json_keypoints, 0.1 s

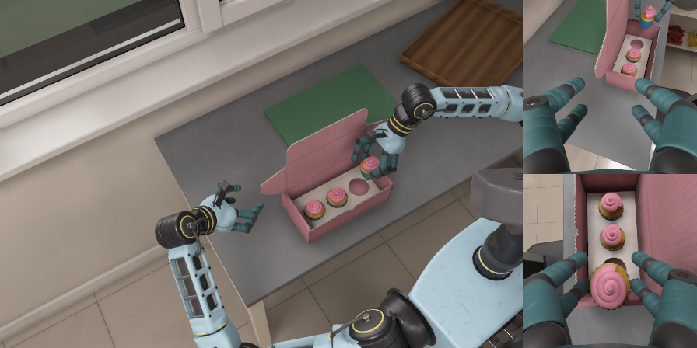R 439 -86 924, 6 53 -84, 99 -13 -1, 48, tips 19 -32 131, 19 32 131, -19 33 131, -19 -33 131. L 493 256 1021, 16 -76 -63, -98 -21 0, 55, tips 19 36 131, 19 -36 131, -19 -36 131, -19 36 131. Base. Camera 4 474 2031, 45 -25 -86, -58 -82 -6
{"right": {"points": [430.9, -149.8, 1025.3, 404.7, -81.5, 924.3, 472.3, -90.7, 923.6], "thumb": [18.6, -32.2, 131.3], "index": [18.6, 32.2, 131.4], "middle": [-18.6, 32.7, 130.8], "ring": [-18.6, -32.8, 131.4]}, "left": {"points": [473.8, 347.2, 1096.2, 456.5, 247.9, 1020.9, 530.2, 263.6, 1020.9], "thumb": [18.6, 35.6, 131.0], "index": [18.6, -36.0, 131.2], "middle": [-18.6, -35.9, 131.2], "ring": [-18.6, 35.8, 131.1]}, "base": [0.0, 0.0, 0.000]}

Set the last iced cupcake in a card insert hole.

{"right": {"points": [436.5, -131.4, 1021.2, 408.3, -63.2, 920.5, 476.9, -70.3, 920.1], "thumb": [18.6, -32.4, 131.4], "index": [18.6, 33.2, 131.5], "middle": [-18.6, 28.0, 130.3], "ring": [-18.6, -27.4, 130.1]}, "left": {"points": [473.5, 347.4, 1096.2, 456.2, 248.1, 1021.0, 529.9, 263.8, 1021.1], "thumb": [18.6, 35.5, 131.1], "index": [18.6, -36.3, 131.2], "middle": [-18.6, -36.3, 131.2], "ring": [-18.6, 36.4, 131.2]}, "base": [-0.2, 0.1, 0.000]}
